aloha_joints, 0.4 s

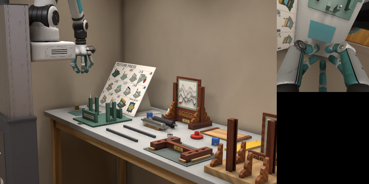R joints -42 27 123 -1 30 -102, 381 290 242, 0 -1 -100, -82 57 -1, 32, tips 0 -26 145, 22 -7 144, 13 18 144, -13 18 144, -21 -7 144. Torso joints 862. Base. Camera -562 -1677 494, 55 82 -17, 83 -56 0
[-0.739, 0.475, 2.144, -0.020, 0.528, -1.772, 0.20, 0.000, -0.026, 0.145, 0.022, -0.007, 0.144, 0.013, 0.018, 0.144, -0.013, 0.018, 0.144, -0.021, -0.007, 0.144, 0.862, 0.000, 0.000, 0.000]

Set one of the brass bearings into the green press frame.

[-0.859, 0.622, 1.913, -0.006, 0.606, -1.791, 0.27, 0.000, -0.029, 0.147, 0.028, -0.009, 0.147, 0.017, 0.023, 0.147, -0.017, 0.023, 0.147, -0.027, -0.009, 0.147, 0.862, 0.000, 0.000, 0.000]
